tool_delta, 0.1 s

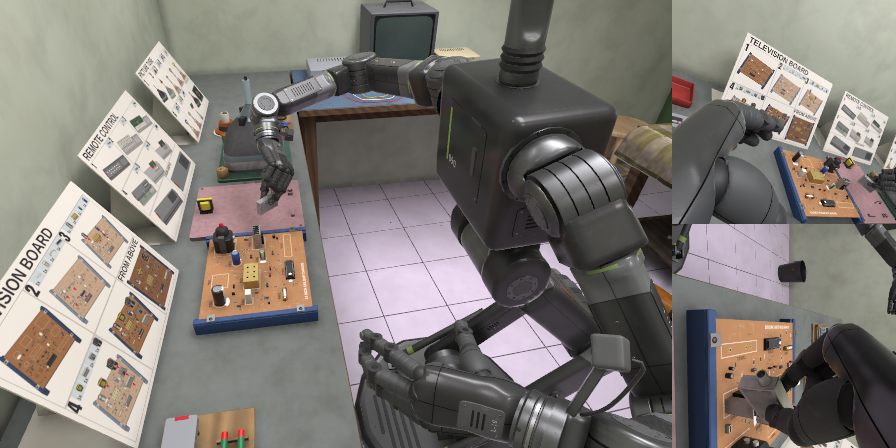R -170 571 878, -39 78 -49, 78 -1 -63, 2, tips 15 36 125, 15 60 126, 7 44 66, -10 41 59, -22 40 54. L 91 404 325, -23 27 93, 97 7 22, 96, tips 15 12 123, 21 -106 124, 4 -106 125, -13 -107 122, -28 -104 102. Base. Camera 685, 0 60 80, 100 1 0

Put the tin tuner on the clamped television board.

R494527507481500476498t501507498i501492498m500500500r500499501l500500500 L500500500500500500500t500500500i500500500m500500500
